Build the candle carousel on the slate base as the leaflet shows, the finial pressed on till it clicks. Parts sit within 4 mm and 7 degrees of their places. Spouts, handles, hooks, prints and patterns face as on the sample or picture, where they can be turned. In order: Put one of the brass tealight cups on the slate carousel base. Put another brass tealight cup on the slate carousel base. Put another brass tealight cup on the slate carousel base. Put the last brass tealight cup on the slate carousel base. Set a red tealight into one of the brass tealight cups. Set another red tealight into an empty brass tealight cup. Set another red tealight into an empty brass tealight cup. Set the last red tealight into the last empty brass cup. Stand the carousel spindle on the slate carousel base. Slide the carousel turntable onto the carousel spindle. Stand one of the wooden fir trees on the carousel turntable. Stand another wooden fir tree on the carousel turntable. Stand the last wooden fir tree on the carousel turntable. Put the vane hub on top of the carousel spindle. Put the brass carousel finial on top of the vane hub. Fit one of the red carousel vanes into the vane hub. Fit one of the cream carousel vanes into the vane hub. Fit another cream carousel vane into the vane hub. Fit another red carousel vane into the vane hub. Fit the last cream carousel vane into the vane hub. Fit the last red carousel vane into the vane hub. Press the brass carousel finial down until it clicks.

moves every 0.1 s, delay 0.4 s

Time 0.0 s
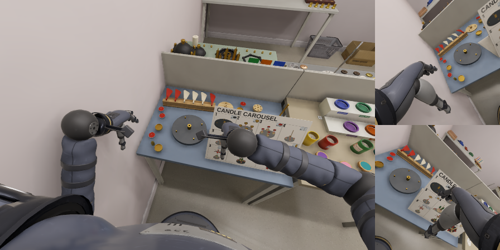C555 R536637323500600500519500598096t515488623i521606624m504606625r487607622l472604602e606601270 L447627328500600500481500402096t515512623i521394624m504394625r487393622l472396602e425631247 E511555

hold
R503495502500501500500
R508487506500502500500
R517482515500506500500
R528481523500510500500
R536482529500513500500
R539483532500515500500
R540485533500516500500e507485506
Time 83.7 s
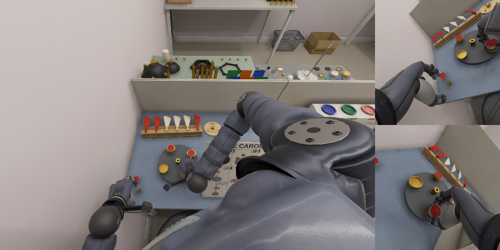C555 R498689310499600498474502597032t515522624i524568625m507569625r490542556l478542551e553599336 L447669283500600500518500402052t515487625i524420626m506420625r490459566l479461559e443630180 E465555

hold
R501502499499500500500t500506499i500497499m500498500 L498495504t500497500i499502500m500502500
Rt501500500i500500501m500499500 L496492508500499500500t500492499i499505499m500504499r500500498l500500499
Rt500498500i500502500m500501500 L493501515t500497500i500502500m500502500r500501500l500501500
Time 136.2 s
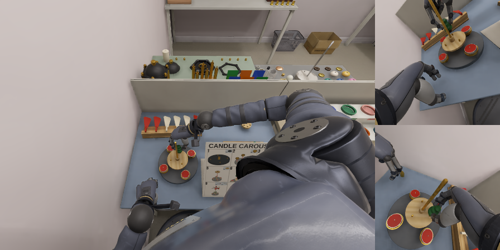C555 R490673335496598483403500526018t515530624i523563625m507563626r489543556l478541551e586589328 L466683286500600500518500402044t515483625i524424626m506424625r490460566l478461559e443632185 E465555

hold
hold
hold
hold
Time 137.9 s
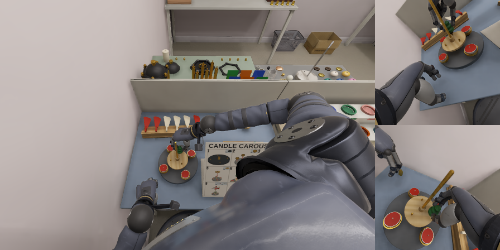C555 R492676336490599487404494526018t515530624i524563625m506562625r490543556l478541551e588590326 L466683286500600500518500402044t515483625i524424626m506424625r490460566l478461559e443632186 E465555

R500507500499500500500
R501507501498500501500
R501507502497500501500
R501507501
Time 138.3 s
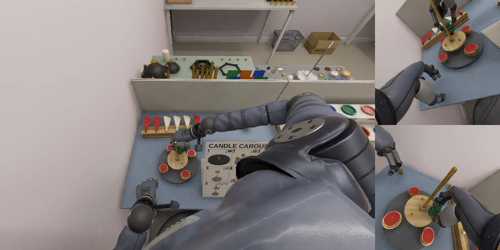C555 R491677336490599487404494526018t515530624i524563625m506562625r490543556l478541551e587591326 L466683286500600500518500402044t515483625i524424626m506424625r490460566l478461559e444632186 E465555

R499502499500500499500
R498499498503500499500
R498499498503500499500i498494498e501502498
hold
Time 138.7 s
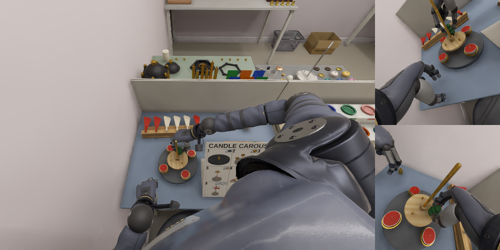C555 R491679336489598485404493526018t515530624i524563625m506563625r490543556l478541551e586591327 L466683286500600500518500402044t515483625i524424626m506424625r490460566l478461559e443632186 E465555

hold
hold
Rt501507499i500497499m500496499
Rt501500500i501500500m500499500
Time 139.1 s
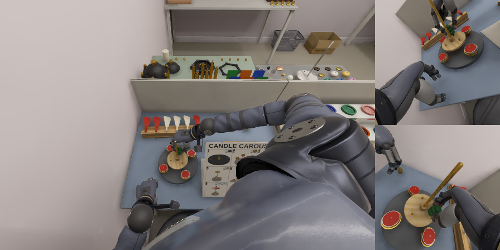C555 R491679336490599487404494526018t514530624i524563625m506563625r490543556l478541551e586592326 L466683286500600500518500402044t515483625i524424626m506424625r490460566l478461559e443632185 E465555

Rt500499500i500502500m500502500
Rt500498500i499503500m500503500
Rt500497500i499504500m500504500
Rt500493500i500507500m500507500r500499502l500499501
Rt500495500m500506500r501497503l501497503
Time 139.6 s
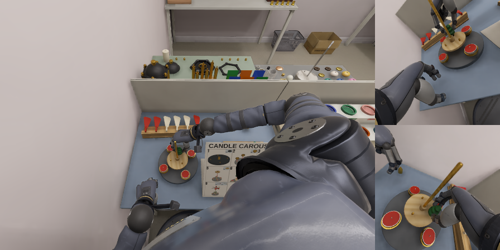C555 R491679336490599487404494526020t514529624i524564625m506563625r490543556l478541551e586592327 L466683286500600500518500402044t515483625i524424626m506424625r490460566l478461559e443632186 E465555

Rr500499505l501498505
Rt501499500r500499503
Rm500501500r500500502
R500495501r500499505l500500502
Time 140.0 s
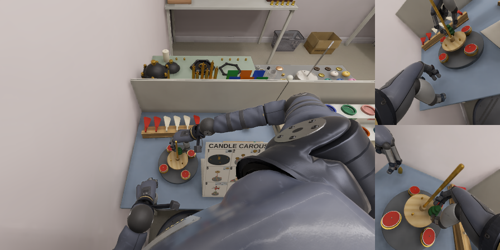C555 R491679336490599487404494526031t514523624i523570625m506569625r490542557l478541552e586592327 L466683286500600500518500402044t515483625i524424626m506424625r490460566l478461559e444632185 E465555

R501487502
R503481503r500499503l500500502
R505478503r500500501
R511481503500498500500r500500501l501500502
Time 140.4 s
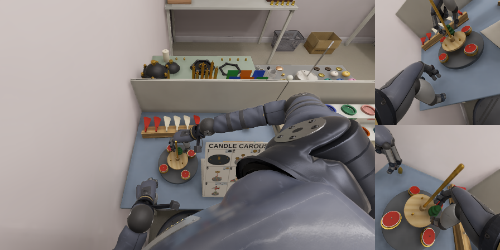C555 R491679336490599487404494526035t515522624i524572625m506572625r490541561l479539556e586592327 L466683286500600500518500402044t515483625i524424626m506424625r490460566l478461559e444632185 E465555

R522488505499494499500
R531495506499490499500
R535499507500489499500
R536502506500488499500
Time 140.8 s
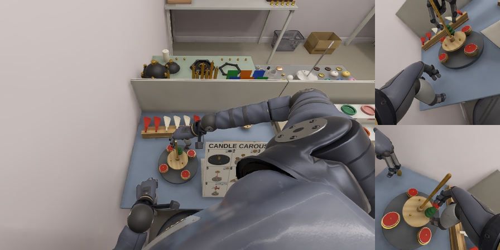C555 R492672337490599488404494526036t515522624i524572625m506572625r490540565l478539558e589587327 L466683286500600500518500402044t515483625i524424626m506424625r490460566l478461559e444632185 E465555

R540504506499486499500e515495489
R547506507499484499500
R552508507499482499500
R553509509499481499500
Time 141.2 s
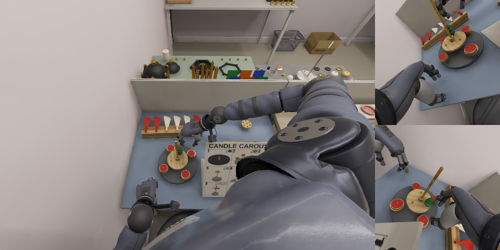C555 R504669339493599486401495514036t515522624i524572625m506572625r490540566l479539560e594577328 L466683286500600500518500402044t515483625i524424626m506424625r490460566l478461559e444632185 E465555

R553510508499481499500
R553511508500481499500
R551513508500481498500
R549514507500481498500
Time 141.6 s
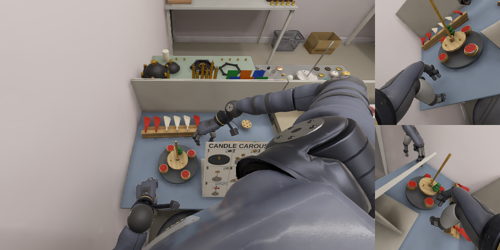C555 R524672342498599484400497492036t515522624i524572625m506572625r490540566l479539560e600575324 L466683286500600500518500402044t515483625i524424626m506424625r490460566l478461559e443632186 E465555

R542514506500484498500
R531514504500489499500
R518511502500494499500
hold
